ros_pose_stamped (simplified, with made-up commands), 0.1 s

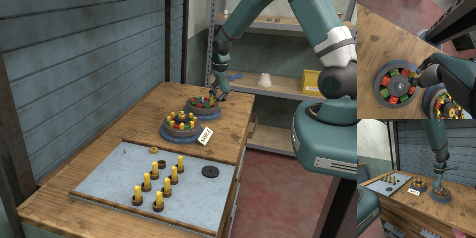R 462 -291 97, 57 -20 -80, -75 27 -60, 0, tips 22 41 124, 18 63 109, 6 44 74. Base. Camera 270 846 571, 25 -85 -46, -95 -30 3
pose: {position: {x: 0.4619, y: -0.2906, z: 0.0973}, orientation: {x: -0.545, y: 0.776, z: -0.259, w: 0.182}}
gripper: {position: 0.0000}
thumb: {thumb_x: 0.0217, thumb_y: 0.0409, thumb_z: 0.1237}
index: {index_x: 0.0180, index_y: 0.0633, index_z: 0.1093}
middle: {middle_x: 0.0062, middle_y: 0.0436, middle_z: 0.0743}
base: {forward: 0.0000, left: 0.0000, turn_left: 0.000}

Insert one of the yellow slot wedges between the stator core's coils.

pose: {position: {x: 0.4669, y: -0.2925, z: 0.0891}, orientation: {x: -0.545, y: 0.776, z: -0.259, w: 0.182}}
thumb: {thumb_x: 0.0219, thumb_y: 0.0489, thumb_z: 0.1208}
index: {index_x: 0.0187, index_y: 0.0603, index_z: 0.1080}
middle: {middle_x: 0.0062, middle_y: 0.0436, middle_z: 0.0742}
base: {forward: 0.0001, left: 0.0000, turn_left: 0.000}
